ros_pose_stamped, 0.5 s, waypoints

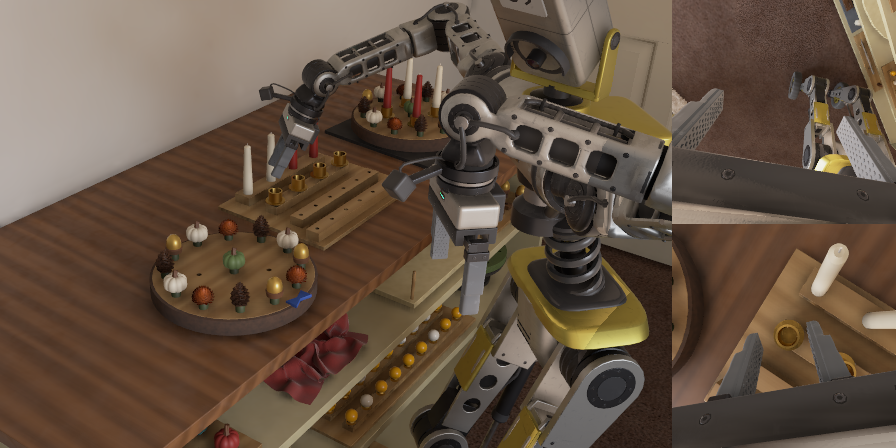R 407 -478 114, 43 0 -90, 0 -100 0, 44. L 296 341 356, 0 0 -100, 0 -100 0, 110. Base. Camera 608 1184 914, -17 -86 -49, -98 18 3
right_pose: {position: {x: 0.4068, y: -0.4785, z: 0.1137}, orientation: {x: 0.976, y: -0.002, z: 0.218, w: 0.000}}
right_gripper: {position: 0.0436}
left_pose: {position: {x: 0.2956, y: 0.3411, z: 0.3558}, orientation: {x: 1.000, y: 0.000, z: 0.000, w: 0.000}}
left_gripper: {position: 0.1100}
base: {forward: 0.0000, left: 0.0000, turn_left: 0.000}

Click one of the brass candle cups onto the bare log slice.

right_pose: {position: {x: 0.4060, y: -0.4771, z: 0.0533}, orientation: {x: 0.976, y: -0.001, z: 0.218, w: 0.001}}
